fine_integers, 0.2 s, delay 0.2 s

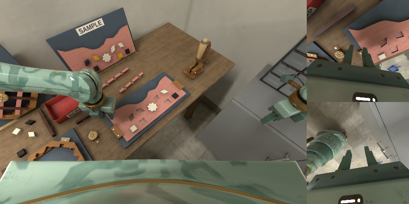R 302 -431 113, -1 0 -100, 30 -95 -1, 38. L 330 186 77, 1 0 -100, -7 -100 0, 26. Base. Head 0 60. Camera 105 0 586, 50 0 -87, 0 -100 0
30235,-43139,11309,-30989,-4802,209,3810,33034,18617,7717,31352,-1037,99,2607,0,0,0,3,10513

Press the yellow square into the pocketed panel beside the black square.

30248,-43167,11283,-30999,-4803,217,3870,29531,28244,7605,31335,2191,72,3605,3,0,1,1,10511
